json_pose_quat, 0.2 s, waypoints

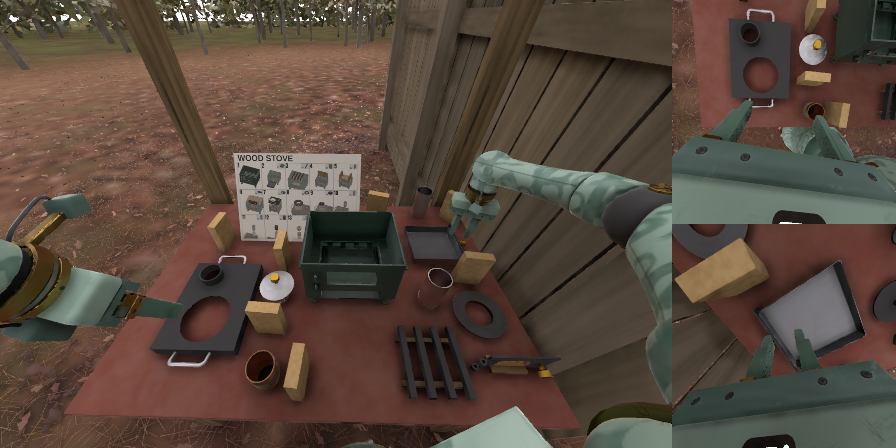R 523 -532 110, -5 5 -100, 60 80 2, 30. L 402 193 294, 30 -18 -94, -49 -87 1, 85. Base. Head -17 43. Camera 170 -24 598, 70 -22 -68, -30 -96 0
{"right": {"position": [0.523, -0.532, 0.110], "rotation": [0.031, -0.317, -0.948, -0.018], "gripper": 0.030}, "left": {"position": [0.402, 0.193, 0.294], "rotation": [0.049, 0.952, -0.249, 0.170], "gripper": 0.085}, "base": [0.000, 0.000, 0.000], "head": [-0.300, 0.752]}

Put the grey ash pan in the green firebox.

{"right": {"position": [0.519, -0.552, 0.089], "rotation": [0.018, -0.206, -0.978, -0.007], "gripper": 0.027}, "left": {"position": [0.402, 0.194, 0.295], "rotation": [0.044, 0.954, -0.245, 0.169]}}
